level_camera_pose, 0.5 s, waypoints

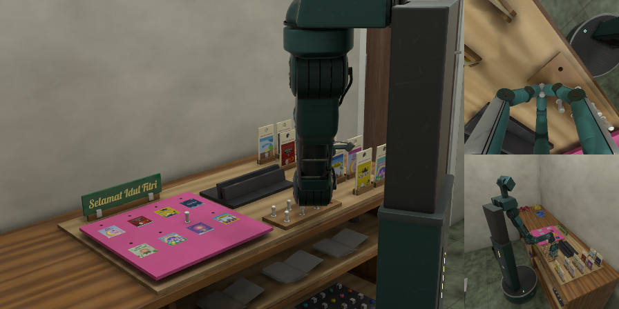R 225 616 1588, 0 100 0, -53 0 -85, 7, tips 0 -11 151, 10 6 151, -11 6 151. Base. Camera 676, -1 30 95, 100 4 0
R556654647500600500447500415007t500500500i500500500m500500500 B500500500

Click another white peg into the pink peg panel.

R542643639500600500456500410013t500520488i474485481m526485481
